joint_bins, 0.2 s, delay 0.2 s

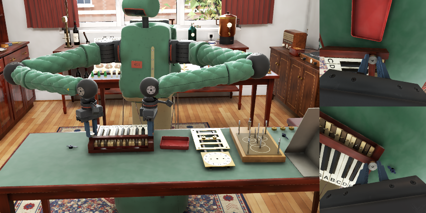R joints 84 46 -87 113 86 -90 -163, 712 -163 876, 0 0 -100, 76 -65 -1, 24. L joints 94 41 -99 116 -91 83 163, 676 100 876, 0 0 -100, 100 -4 0, 23. Torso joints 574. Base. Camera 2027 286 1490, -93 -10 -34, -10 99 -1

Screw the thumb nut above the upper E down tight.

130 128 127 128 130 128 189 1 128 128 129 128 129 129 64 1 125 128 128 128
